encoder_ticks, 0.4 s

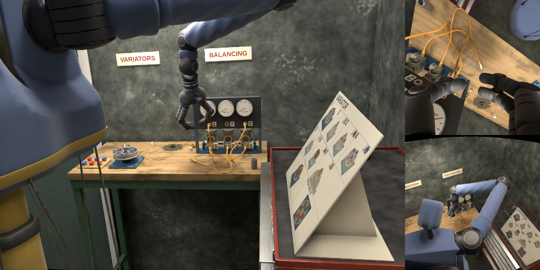R joints 98 37 -113 117 -66 -13 29, 706 -145 167, 19 5 -98, -73 67 -11, 23, tips 0 -24 159, 15 22 160, -15 22 160. Torso joints 866. Base. Camera -548 -873 579, 83 47 -30, 47 -88 -7
3162,2474,764,3375,1295,1905,2378,23,0,-24,159,15,22,160,-15,22,160,866,0,0,2048

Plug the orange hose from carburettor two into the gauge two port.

3124,2458,748,3344,1363,1928,2174,23,0,-23,159,15,22,160,-15,22,161,865,0,0,2048
